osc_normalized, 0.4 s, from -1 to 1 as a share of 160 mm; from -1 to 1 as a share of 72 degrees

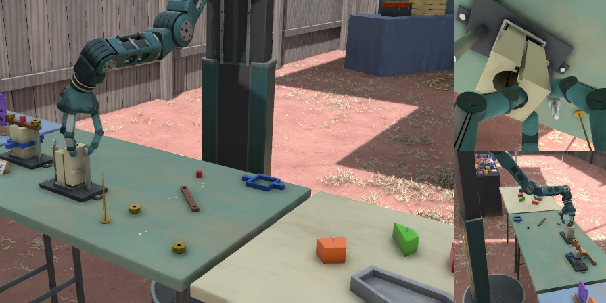R 553 -200 116, 18 1 -98, 27 96 6, 25, tips 0 -12 152, 22 12 153, -22 13 153. Base. Camera 1643 559 555, -90 -30 -32, -33 95 2

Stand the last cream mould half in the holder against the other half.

[-0.010, -0.026, -0.017, 0.006, -0.008, 0.007, 0.87, 0.000, 0.000, 0.000, 0.000, 0.000, 0.000, 0.000, 0.000, 0.000, 0.000, 0.000, 0.000]
